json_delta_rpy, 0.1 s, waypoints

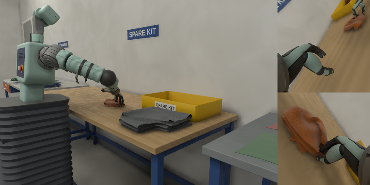R 528 -144 15, 3 1 -100, 95 32 3, 15, tips 13 25 104, 18 52 106, 4 53 105. L 440 302 161, 16 -7 -98, -89 42 -17, 49, tips 13 -9 104, 18 -70 105, 4 -70 105. Base. Camera -288 -1369 349, 63 76 -16, 77 -63 0

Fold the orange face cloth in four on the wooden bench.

{"right": {"position": {"x": -1.7, "y": -1.1, "z": -0.5}, "rotation": {"roll": 0.3, "pitch": 0.5, "yaw": -0.4}, "grip": 0.00, "thumb": {"thumb_x": 0.0, "thumb_y": 5.9, "thumb_z": 0.1}, "index": {"index_x": 0.0, "index_y": -8.5, "index_z": -1.1}, "middle": {"middle_x": 0.0, "middle_y": -7.1, "middle_z": 0.1}}, "left": {"position": {"x": 0.1, "y": -0.5, "z": 0.1}, "rotation": {"roll": -0.1, "pitch": 0.4, "yaw": 0.1}, "thumb": {"thumb_x": 0.1, "thumb_y": 0.3, "thumb_z": 0.0}, "index": {"index_x": 0.0, "index_y": -0.2, "index_z": 0.0}, "middle": {"middle_x": 0.0, "middle_y": 0.8, "middle_z": 0.0}}, "base": {"forward": -0.1, "left": 0.4, "turn_left": 0.1}}
